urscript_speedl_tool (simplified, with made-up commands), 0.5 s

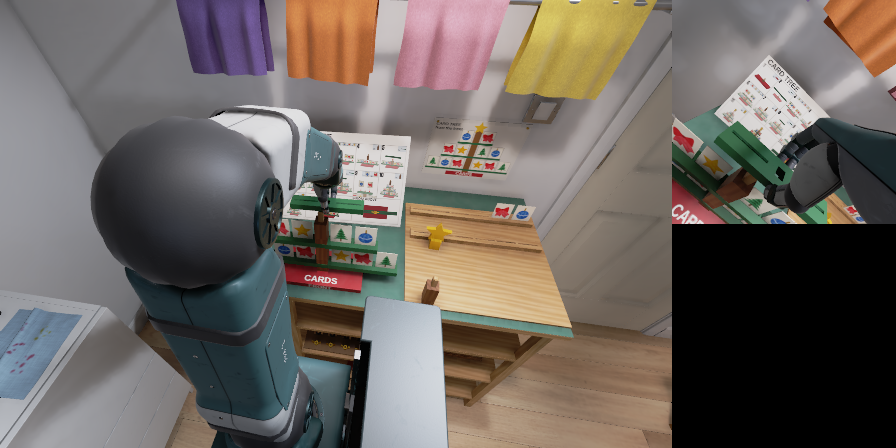R -21 517 553, 3 100 -1, 15 0 99, 29, tips 14 25 124, 21 68 125, 4 69 125. Base. Head -80 47. Camera 1650, 0 73 68, 100 0 0

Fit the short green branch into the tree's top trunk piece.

speedl(in_tool([0.025, 0.002, 0.021, -0.01, 0.04, 0.00]), a=5)
rq_move(218)
set_thumb([0.000, 0.000, 0.000])
set_index([0.000, 0.000, 0.000])
set_middle([0.000, 0.000, 0.000])
set_base([-0.001, 0.000, 0.001])
set_head([0.00, 0.00])
